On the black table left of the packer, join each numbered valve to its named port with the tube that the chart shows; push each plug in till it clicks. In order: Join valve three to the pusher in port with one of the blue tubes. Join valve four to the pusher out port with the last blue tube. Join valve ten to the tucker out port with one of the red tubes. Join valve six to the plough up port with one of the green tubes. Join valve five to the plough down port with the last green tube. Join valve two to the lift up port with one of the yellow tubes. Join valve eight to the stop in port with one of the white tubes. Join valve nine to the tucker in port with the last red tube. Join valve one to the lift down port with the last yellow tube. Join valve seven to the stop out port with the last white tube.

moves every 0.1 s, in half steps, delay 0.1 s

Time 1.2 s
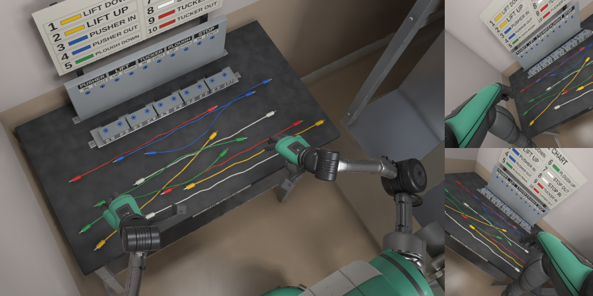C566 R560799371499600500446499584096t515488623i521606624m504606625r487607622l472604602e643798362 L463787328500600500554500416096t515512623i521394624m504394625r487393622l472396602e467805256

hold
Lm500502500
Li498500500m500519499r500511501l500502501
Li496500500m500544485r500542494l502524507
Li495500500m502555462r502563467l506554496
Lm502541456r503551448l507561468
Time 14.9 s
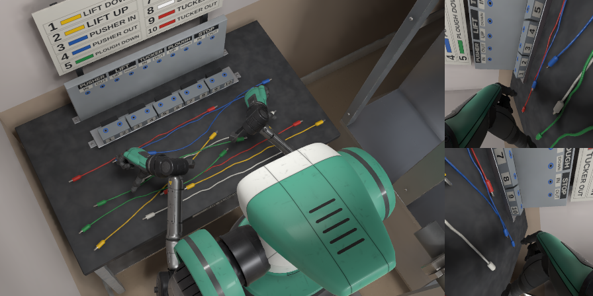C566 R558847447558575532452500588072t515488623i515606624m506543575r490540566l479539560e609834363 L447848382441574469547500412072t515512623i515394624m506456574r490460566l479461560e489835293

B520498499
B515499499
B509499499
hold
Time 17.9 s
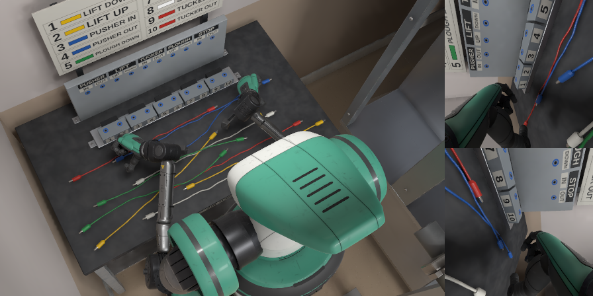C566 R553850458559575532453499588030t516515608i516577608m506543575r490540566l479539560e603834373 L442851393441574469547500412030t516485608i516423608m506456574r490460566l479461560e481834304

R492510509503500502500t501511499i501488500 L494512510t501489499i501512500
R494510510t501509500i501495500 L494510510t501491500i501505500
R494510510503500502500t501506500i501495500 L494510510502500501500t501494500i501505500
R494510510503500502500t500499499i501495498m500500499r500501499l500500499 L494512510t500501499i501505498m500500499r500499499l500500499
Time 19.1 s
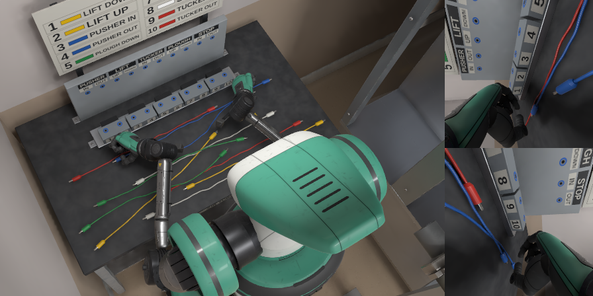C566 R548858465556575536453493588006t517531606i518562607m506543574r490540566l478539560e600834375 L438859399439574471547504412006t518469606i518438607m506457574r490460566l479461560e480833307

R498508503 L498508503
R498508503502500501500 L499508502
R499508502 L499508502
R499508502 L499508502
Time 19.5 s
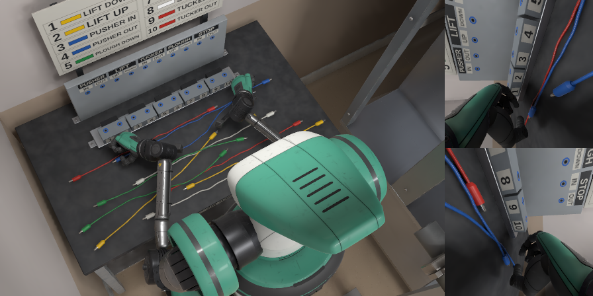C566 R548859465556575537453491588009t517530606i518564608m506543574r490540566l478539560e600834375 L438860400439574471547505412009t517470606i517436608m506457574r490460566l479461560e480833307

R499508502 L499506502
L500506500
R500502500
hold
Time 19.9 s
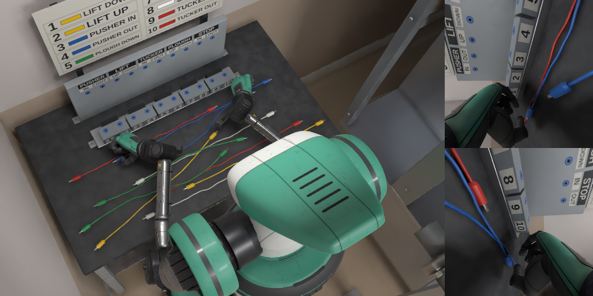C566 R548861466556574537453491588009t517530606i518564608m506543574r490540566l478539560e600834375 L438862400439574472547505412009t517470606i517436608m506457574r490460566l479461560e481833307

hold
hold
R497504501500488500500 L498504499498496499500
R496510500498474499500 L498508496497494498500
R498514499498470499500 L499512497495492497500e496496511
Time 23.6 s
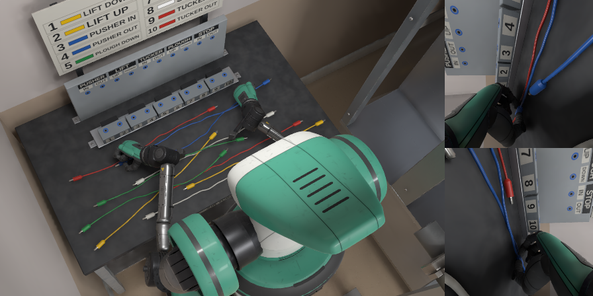C566 R549867463546575547435492576000t518538606i519561607m506543569r490540561l479539555e612833372 L441868395442574466552501414000t518462606i518439607m506457567r491460559l479460554e481834306

R493472496 L506472506t503478483m500499497l500499498
R493472496m500500497r500501497l500501498 L506470506
R493472496 L507474504r500499499l500499499
R495484497 L505484503
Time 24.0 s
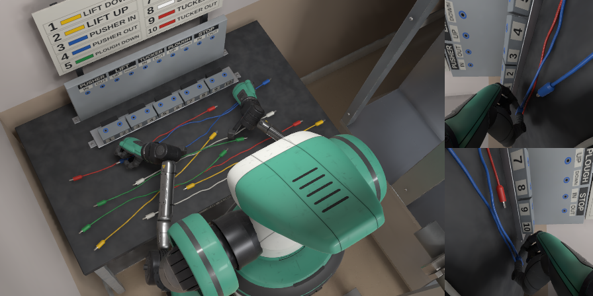C566 R548861462546575547435492576000t518537606i518561607m506543565r490540558l479540553e611833372 L442862396442574466552500414000t518463607i518440607m506456563r490459557l478459552e481834307

Rm500501498r500501499l500501499 L502494501
Lr500498499
R500498500
R497496498m500501500r499501499l500501499 L500496500
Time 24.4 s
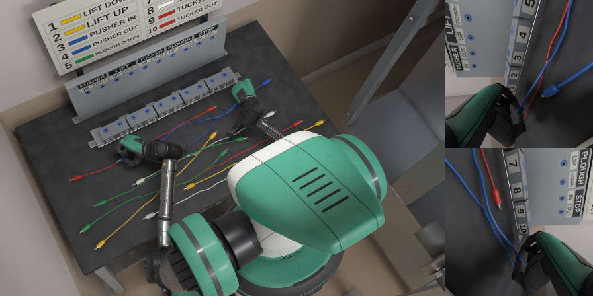C566 R547860462546575547435493576000t518537606i518561607m506544563r490541557l478541551e610833373 L442861396442574465552500414000t518463607i518440607m506456563r490457556l478458551e481834307

R474486489 L505470503
R449474480499500502500 L512442507498504499500
R430466473492500509500 L513426510495514501500
R423464469485500517500e447500511 L510426511489526503500
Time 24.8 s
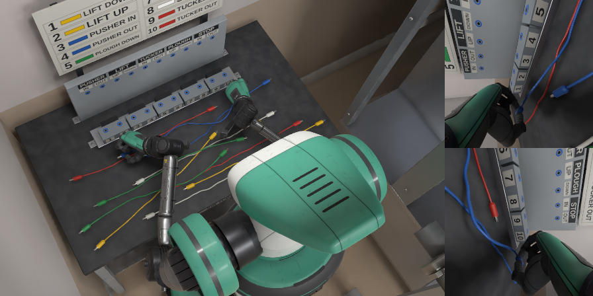C566 R540856459545576546435492576001t518537606i518561607m506545563r490542556l478542551e606834373 L444853397442574466549499413000t518463607i518440607m506456563r490457556l478458551e481833309

R426466468480498523500e463494524 L511432509487532502500
R435472472475498527500e472492528 L511438509488534500500
R439476474474498529500t502519486i504481488m500500499r500501500e478490529 L508444509488536500500
R439476474476498530500t503521484i505480486e483486534 L506442510488536500500
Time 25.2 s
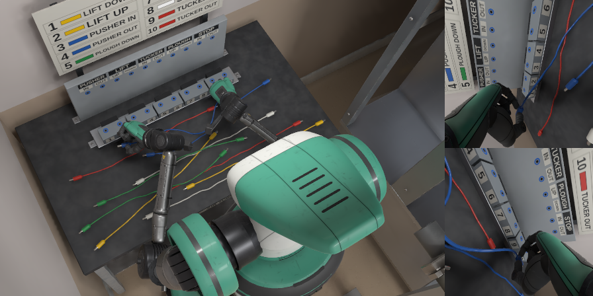C566 R524850452530589534435493576001t518537606i518561607m506545563r490542556l478542551e597833377 L446838400434570475527492404000t518463607i518440607m506456563r490457556l478458551e476832310

R439478474475498527500e482486531 L504442509489536498500
R437480473475498527500e479488527 L503442511490534497500
R436478474474500529500e483486529 L500442512490534497500
R438480475476500530500e487484530 L495442513493536496500
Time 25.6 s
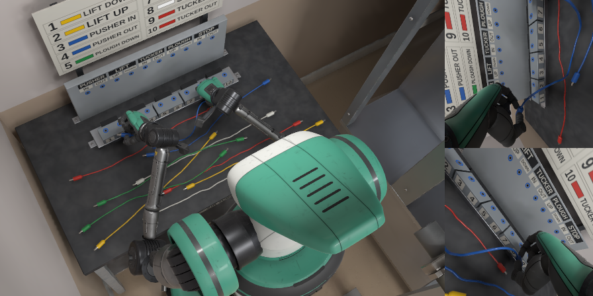C566 R509846445510598517436494576001t519537606i518561607m506545562r490543556l478542551e593830383 L447826403429570488501484401000t518463607i518440607m506456563r490457556l478458551e471829313

R437480473476498530500e485488521 L488444516494536494500
R437482473474498529500e485488521 L478448517494536494500
R436484474474498529500e489484526 L465460521497536494500
R435484476476498530500e487486518 L454474524500536493500
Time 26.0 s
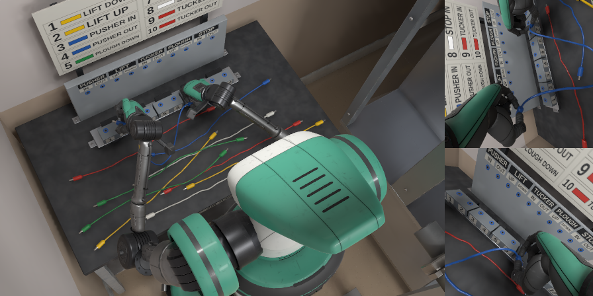C566 R495842439489599498436494577000t519537606i518561607m506545562r490543556l478542551e589827389 L444814407431572504473479406000t518463607i518440607m506456563r490457556l478458551e464824317

R433484475476498530500e486488515 L451494525502536492500
R433486475476498530500e489486519 L451510525504536493500
R434488478477500528500e490484522 L454522527506536494500
R433490480477500528500e489482523 L460530530506536494500
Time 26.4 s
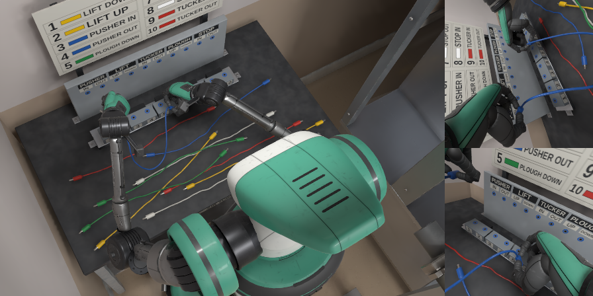C566 R480838433469593480436495576000t519537606i518561607m506545562r490543556l478542551e586824393 L433814413438575523448482417000t518463607i518440607m506456563r490457556l478458551e459820317

R432494481476498530500e485482521 L466536531506536494500
R432498486476498530500e482480519 L469538533507536495500
R428502493476500530500e476478518 L474538533510536494500
R426510501477500528500e466476515 L474538536510534494500
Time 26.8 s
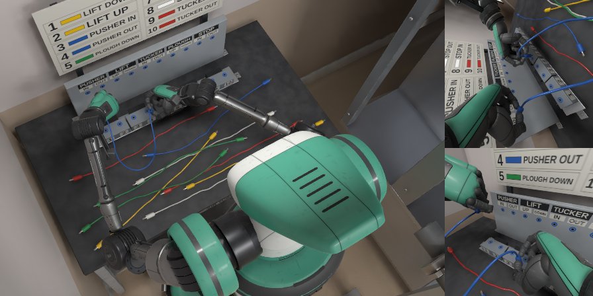C566 R462837428449577462436496577000t519537606i518561607m506545562r490543556l478542551e581818399 L426823422453576544424490436000t518463607i518440607m506456563r490457556l478458551e455817317

R432530514482500522500e453480505 L472542544508530498500
R442544524489500515500 L468542551507524500500
R463550524495500509500 L473536547
R482542519 L481524537502504501500
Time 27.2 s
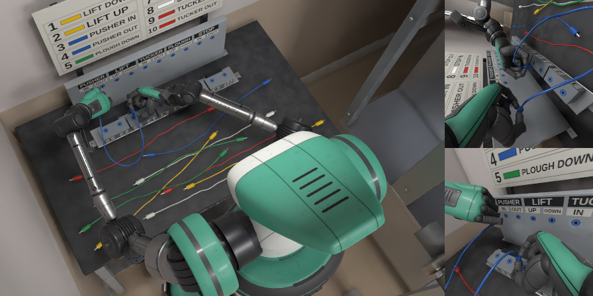C566 R449843431441566454436496576000t519537606i518561607m506545562r490543556l478542551e573815400 L421831431462575555414494449000t518463607i518440607m506456563r490457556l478458551e455814323

R495526509 L492512521
hold
Rt501520485i504481488 L501498498500500500500
Rt500516489i503485491r500501499
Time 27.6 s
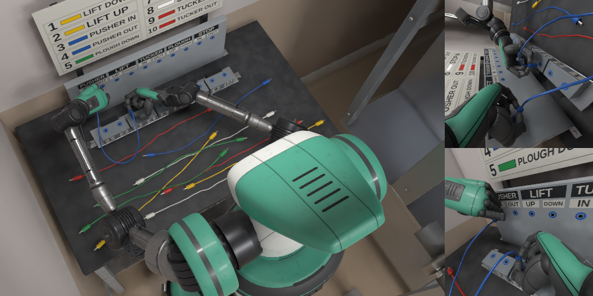C566 R448847433440566454436495577000t519537606i518561607m506545562r490543556l478542551e568814399 L419833435462574555414494450000t518463607i518440607m506456563r490457556l478458551e455811328

Rt500512492i503488494m500501499r500501498l500501499
Rt500509494i501491495r500501499l500500499
Ri499490494
Rm500499501l501499501
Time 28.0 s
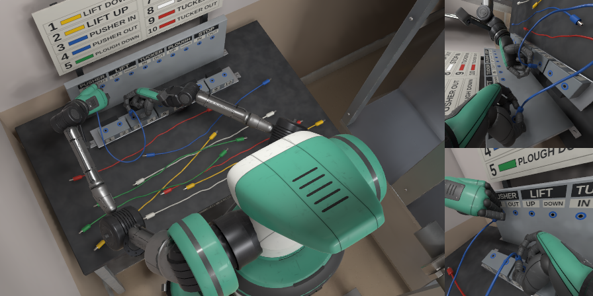C566 R448848433440566454436495577001t517538606i519561608m506546561r490544555l478542550e569814399 L419833435463574555414494450000t518463607i518440607m506456563r490457556l478458551e455811328

Rt502511494i501488494r500500501
hold
Rt502512493i502488494
Rt503513492i503487493
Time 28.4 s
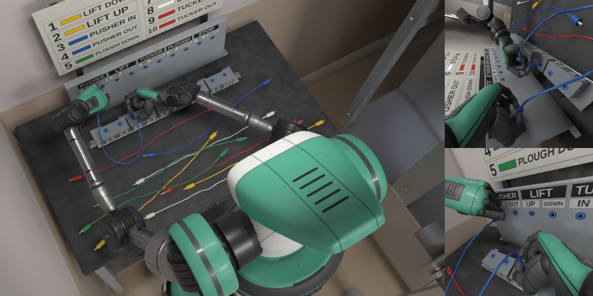C566 R448848433440566454436495577001t517537606i518560608m506545562r490544556l478542551e569814399 L419833435463574555414494450000t518463607i518440607m506456563r490457556l478458551e455811328

Rt503514492
Ri503487492
Ri500486492
Rt502514491i499486491
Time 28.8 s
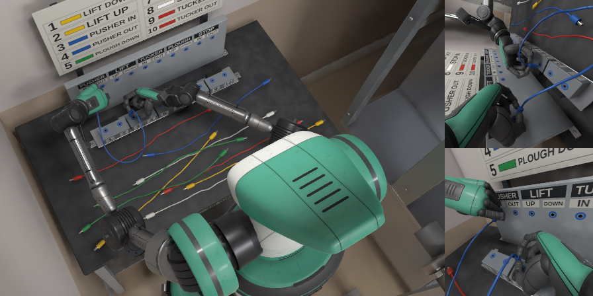C566 R448848433440566454436495577000t517538606i521560608m506545562r490544556l478542551e569814399 L419833435463574555414494450000t518463607i518440607m506456563r490457556l478458551e455811328

Rt503515491
Ri503485491
hold
Rt502517490i502484490
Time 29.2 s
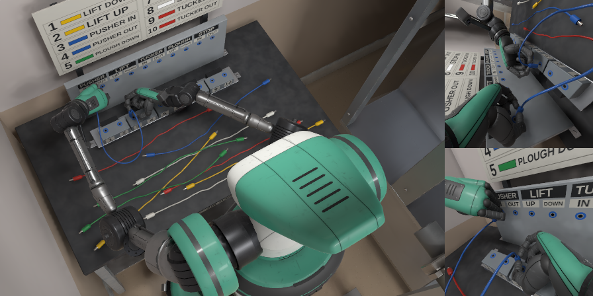C566 R448848433440566454436495577000t518538606i520560608m506545562r490544556l478542551e569814399 L419833435463574555414494450000t518463607i518440607m506456563r490457556l478458551e455811328

Rt502517489i501483489
hold
Rt503516490i501484490
Rt503514492i502486492
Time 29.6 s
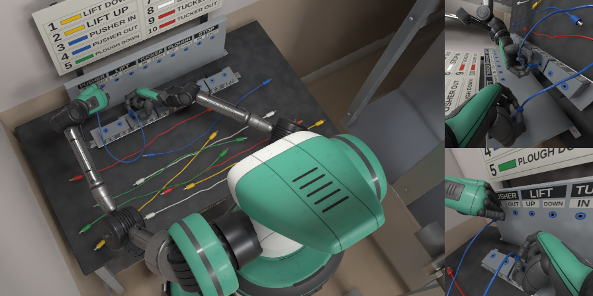C566 R448848433440566454436495577000t517538606i518560608m506545562r490544556l478542551e569814399 L419833435463574555414494450000t518463607i518440607m506456563r490457556l478458551e455811328

hold
Rt503515491
Ri503486491
Rt503516490i503485491
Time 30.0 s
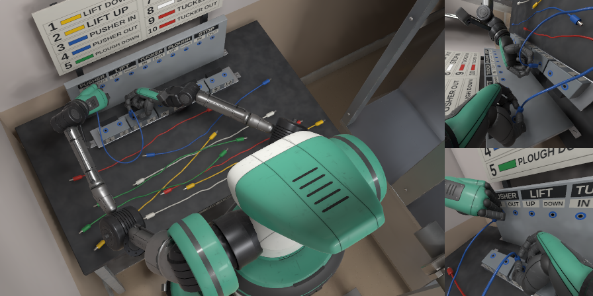C566 R448848433440566454436495577000t517538607i518560608m506545562r490544556l478542551e569814399 L419833435463574555414494450000t518463607i518440607m506456563r490457556l478458551e455811328

R502500501498500499500i503485490 L500498500500498500500
R505500503494500494500t503517489i502484490 L499496502
R507500504494500494500i502483489 L500496504500496500500
R505502503t503518488 L500498504
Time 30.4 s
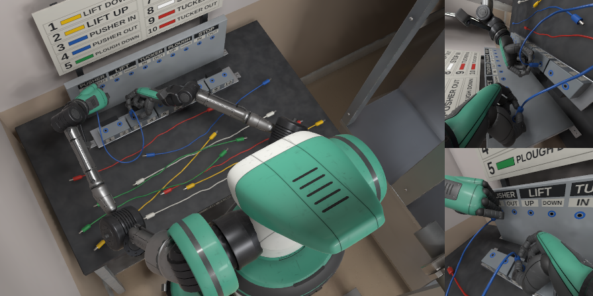C566 R449848433442566452436499577000t518538607i519560608m506545562r490544556l478542551e568813399 L418833436462574555415494448000t518463607i518440607m506456563r490457556l478458551e455811329

R503506499498500499500 L498498503
R501506498 L497498505
R501506498t504519487i503482488 L496498507
R500508500 L497500505
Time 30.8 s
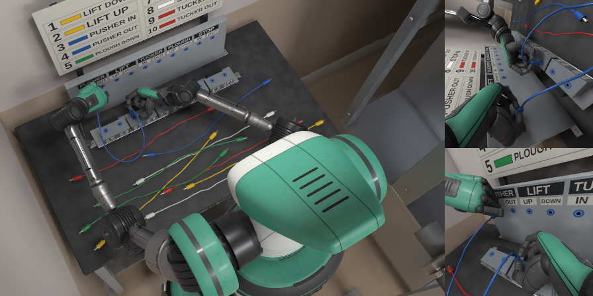C566 R449848433442566452436500577000t518538607i519560608m506545562r490544556l478542551e568813399 L418832436461574555415494448000t518463607i518440607m506456563r490457556l478458551e455810330

R500512500t504522485i504480486 L499500506
R502516501t503524483i505478485 L498498508
R503518499 L497498510
hold
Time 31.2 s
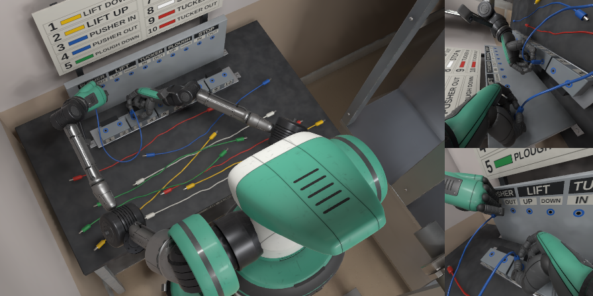C566 R449849433442566452436499577000t519538607i518560608m506545562r490544556l478542551e568813399 L417832437461574554415494448000t518463607i518440607m506456563r490457556l478458551e454809331

R502518501
L497500505
hold
hold
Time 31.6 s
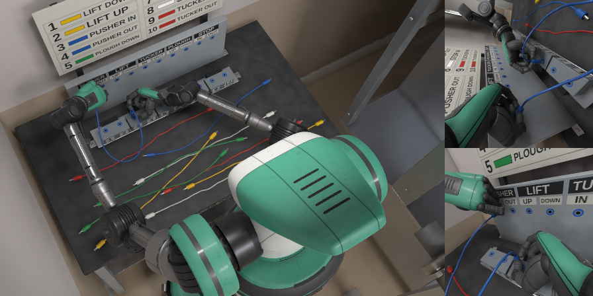C566 R449849433442566452436499577000t519538607i518560608m506545562r490544556l478542551e568813399 L417832437461574555415494448000t518463607i518440607m506456563r490457556l478458551e454809331

hold
hold
R500508500 L498500503508502502500
R500498500 L498500503513502505500
R500494500 L499498506514500508500
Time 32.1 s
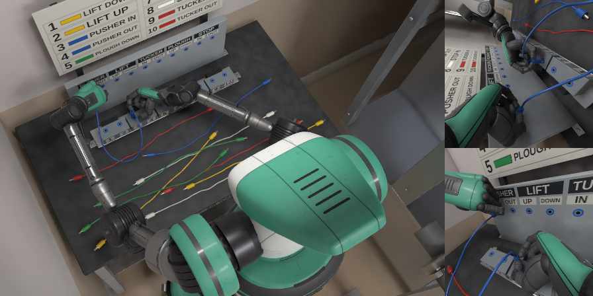C566 R449849433442566452436500577000t519538607i518560608m506545562r490544556l478542551e568813399 L417832437461572557415495448000t518463607i518440607m506456563r490457556l478458551e455811329

R500490500 L499496506514500508500
R500492500
L497496505503500502500
L497498505
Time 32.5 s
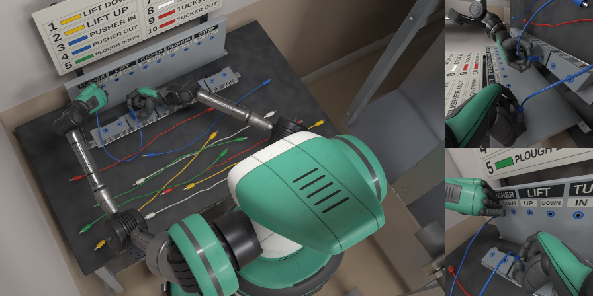C566 R449847433442566452436500577000t519538607i518560608m506545562r490544556l478542551e568813399 L417832438458566562415495448000t518463607i518440607m506456563r490457556l478458551e456813327

hold
hold
hold
hold
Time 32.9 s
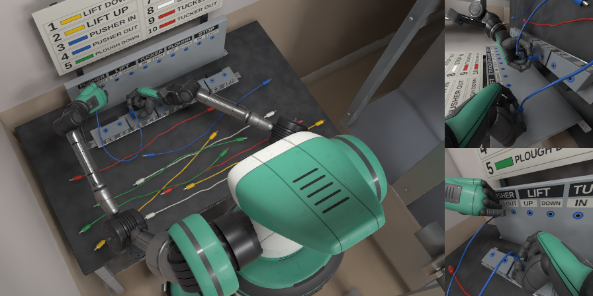C566 R449847433442566452436500577000t519538607i518560608m506545562r490544556l478542551e568813399 L417832438458566562415495448000t518463607i518440607m506456563r490457556l478458551e456813327

hold
R502502504502500501500
R506504506503500502500 L497498505t502482487i504516490
R505506503 L496498507t500493496i501506497
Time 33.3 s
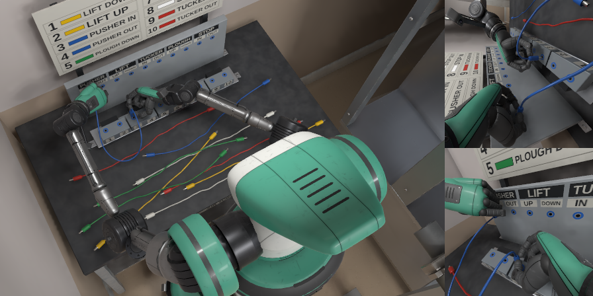C566 R449847433442566452436499577000t519538607i518560608m506545562r490544556l478542551e569813399 L417832438458566562415495448000t518463607i518440607m506456563r490457556l478458551e456813327

R502506501 L498498508500500500500t500501500i500499500
R499506502 L500500504490500494500t500502500
R499508502 L503504502479498488500t500503500i500498500
R499506502 L505504499483498490500t500503500i500497500
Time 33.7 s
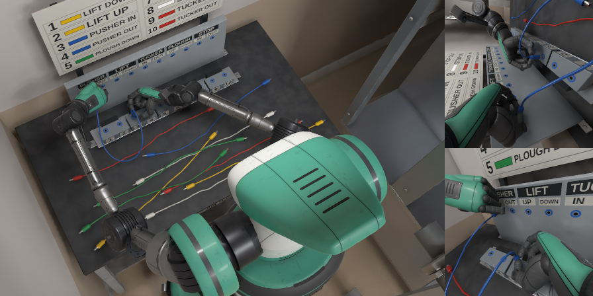C566 R450849434442566453436498577000t519538607i518560608m506545562r490544556l478542551e569814399 L417832438460570559415495448002t519464607i518440607m506456563r490457556l478458551e455810330

R502506501t503522483i506478483 L505502496i500499500
R500508500502500501500 L507504488t500501500
R500512500 L509502480
L510502478
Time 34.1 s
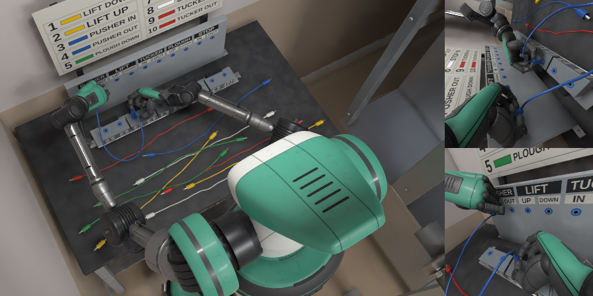C566 R450849434441566453436497577000t519538607i518560609m506545562r490544556l478542551e569814399 L418833437462574555415495448005t518467607i518438607m506456563r490457556l478458551e455810330

L509500484t500501500m500500502r500501501l500501501
L505500491m500501506r500501502
L501500498i500500501m500502507r500502506l501502505
Lt499500500m500501507r500501504l501501504
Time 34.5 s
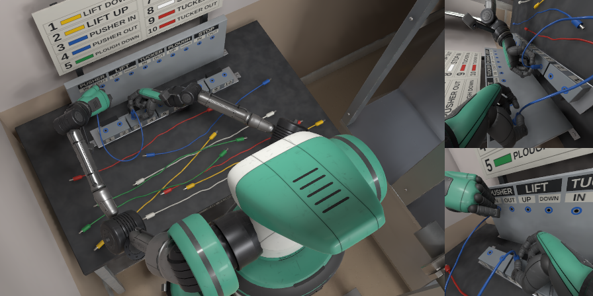C566 R450850434441566454436497577000t519538607i518560609m506545562r490544556l478542551e569814398 L420833434462574555415495448006t518468607i518438607m506456565r490458557l478459552e455813326

Lt499500500m500500505r500503504
R501506498 Lr500501505l500500502
R501508498
R500510500t501517489i504482488 L499500502t500497500i500503500m500499502l500501504
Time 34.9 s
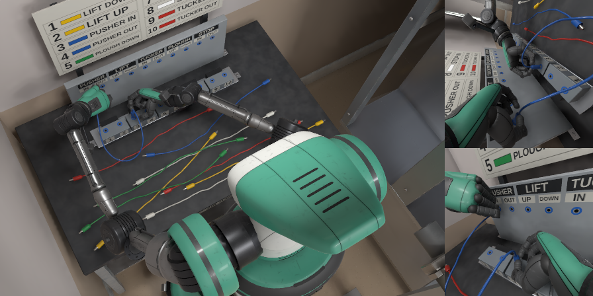C566 R450850434441566454436497577000t519538607i518560609m506545562r490544556l478542551e569814398 L420833434462574555415495448006t517468607i518438608m506457573r490461563l479460556e455813326

R500512500t500506497i501493497 Lt500495500i500505500
Rt500499500i500501500 Li500505500r500500501
R500506500t500498500 L499500502i501505500
R496496500t500497500i500503500 L498500503i501505500
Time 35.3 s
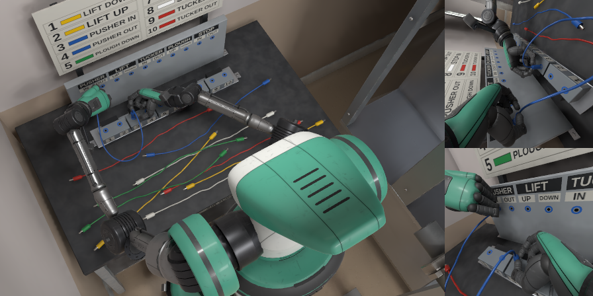C566 R450851434441566454436497577000t519538606i518560609m506545562r490544556l478542551e569814398 L420833434462574555415495448000t517464607i518442608m506456574r490460566l478461560e455813326

R494490499t500496500i500503500m500500501 L498498503t500499500i501505500
R495492497t500496500r500499501l500500501 L499498506t500498498i500504498m500500499l501500499
R495490497t500496500 L494498510t500496497i500505497m500500498r500500498l501499498
R497486498t500498500m500499504r500498503l501498502 L492498514t500495497i501505497m500500497
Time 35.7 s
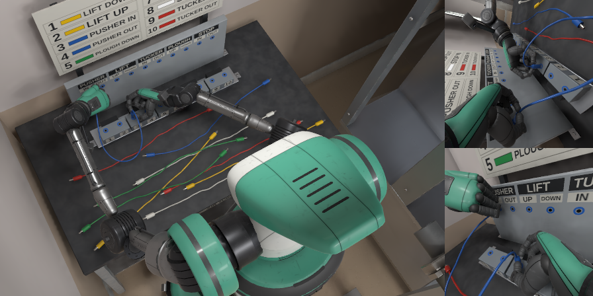C566 R449850433441566453436497577005t519534606i518563608m506545563r490543557l478542551e568814398 L420833434462574555415495448000t518464606i519447608m506456574r490460566l479461559e455812327

R496484500t499499500i500499500m500500506r500498504l501498503 L490500517502500501500t500494497i501505498m500500497r500500497l500500498
R499486502m500500506l501497504 L488500521t500493497i501506498r500499498l500500498
R498492503m500500506l500499505 L488502521t500492497m500500498r500499498
Ri500500499m500499505r500500502l500500504 L489500519
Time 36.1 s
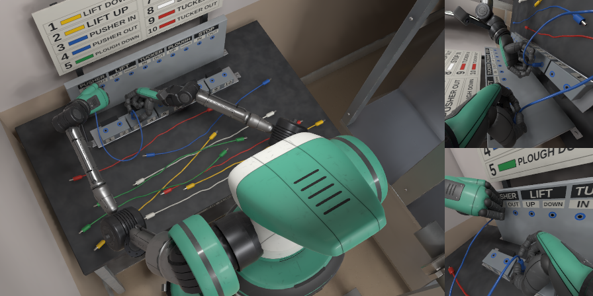C566 R449846433441566454436497577007t518532606i518562608m506544569r490541561l479539555e568813399 L419833436462574555415495448000t519464606i520449606m506456571r490460563l479461557e455811329

Rr500500502 Lt500491496i501506497m500500498r500500499l500500499
Rm500500502r500500502l501500502
Rr500500502 Lt500489495i501507497r500500499
Rr500500502
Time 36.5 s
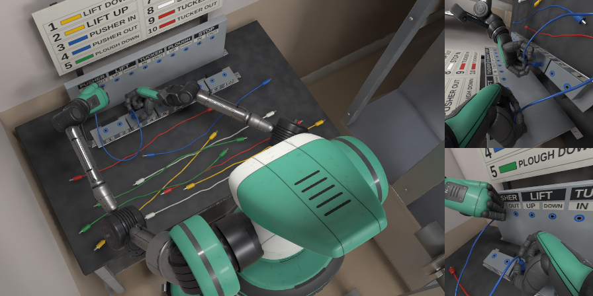C566 R449846432441566454436497577006t518532607i518563608m506543573r490541563l479539558e568813399 L419833436462574555415495448000t519465606i520449605m506456569r490459562l479460556e455810329

Rr500500502l500500501 Lt499488495i501508497m500500499r500499499l500499499
L489498519
R498504508r500499501 Lt499487494i501509496r499499499
R497506510r500499501
